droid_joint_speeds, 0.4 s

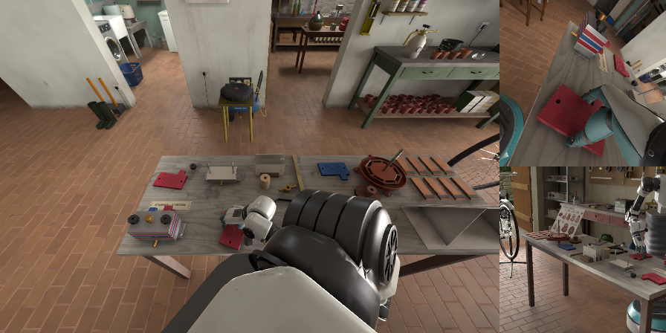R joints -33 17 127 23 -57 -15, 265 -240 17, 0 0 -100, 92 39 0, 80, tips 16 -1 126, 23 95 127, 6 93 125, -10 40 63, -21 39 57. Torso joints 428. Base. Head -50 49. Camera 40 -64 729, 42 -51 -75, -77 -64 0

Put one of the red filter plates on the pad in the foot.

[-0.12, -0.10, 0.15, -0.47, 0.36, 0.26, 0.32, 0.000, 0.000, 0.000, 0.000, 0.000, 0.000, 0.000, -0.003, -0.003, 0.000, 0.000, -0.007, -0.001, 0.000, -0.004, 0.000, 0.000, 0.000, 0.000, 0.00, 0.00]
